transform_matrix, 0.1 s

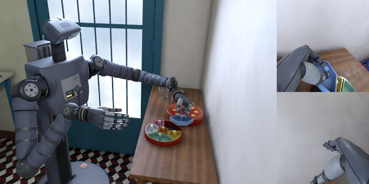R 535 -113 300, 66 74 -12, 74 -62 25, 96, tips 15 -12 123, 21 106 124, 4 106 125, -13 107 122, -28 104 102. L 626 306 116, 19 -79 -58, -97 -23 0, 4, tips 16 -33 124, 17 -58 125, 6 -45 63, -10 -43 56, -22 -42 51. Camera 1035 -767 786, -49 76 -43, 83 55 1
right matrix: -0.113 0.744 0.659 0.535 0.256 -0.619 0.742 -0.113 0.960 0.252 -0.121 0.300; gripper: 0.096; thumb: 0.015 -0.012 0.123; index: 0.021 0.106 0.124; middle: 0.004 0.106 0.125; ring: -0.013 0.107 0.122; little: -0.028 0.104 0.102
left matrix: 0.138 -0.972 0.189 0.626 -0.562 -0.234 -0.794 0.306 0.816 0.003 -0.578 0.116; gripper: 0.004; thumb: 0.016 -0.033 0.124; index: 0.017 -0.058 0.125; middle: 0.006 -0.045 0.063; ring: -0.010 -0.043 0.056; little: -0.022 -0.042 0.051

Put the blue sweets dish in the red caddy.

right matrix: -0.113 0.743 0.659 0.535 0.256 -0.619 0.742 -0.113 0.960 0.253 -0.121 0.300
left matrix: 0.043 -0.998 0.056 0.616 -0.577 -0.070 -0.814 0.304 0.816 0.003 -0.578 0.116; gripper: 0.000; thumb: 0.018 -0.044 0.121; index: 0.018 -0.048 0.122; ring: -0.010 -0.044 0.055
